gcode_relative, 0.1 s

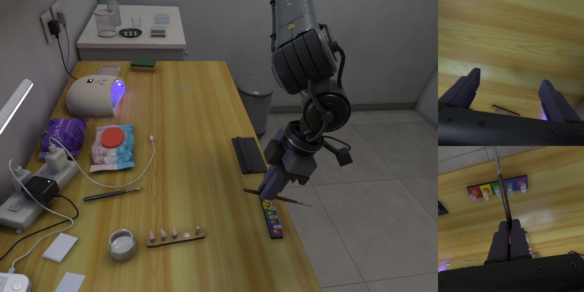R 323 -173 104, 28 -1 -96, 4 100 0, 7. L 433 167 115, 12 0 -99, 0 100 0, 94. Base. Camera 512 207 540, -16 -76 -63, -99 16 7

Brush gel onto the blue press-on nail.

T1 G91 G1 X13.5 Y0.6 Z2.1 A-0.3 B-1.9 C0.1 S8.1
